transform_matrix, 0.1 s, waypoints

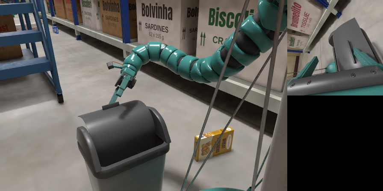R 529 163 556, -45 71 -54, 76 -2 -65, 110. Camera -258 495 955, 78 -46 -42, -52 -85 -4
matrix: 0.473 0.756 -0.452 0.529 0.703 -0.015 0.711 0.163 0.530 -0.655 -0.539 0.556; gripper: 0.110

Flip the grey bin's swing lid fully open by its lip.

matrix: 0.415 0.817 -0.400 0.510 0.704 -0.010 0.710 0.163 0.576 -0.576 -0.580 0.587
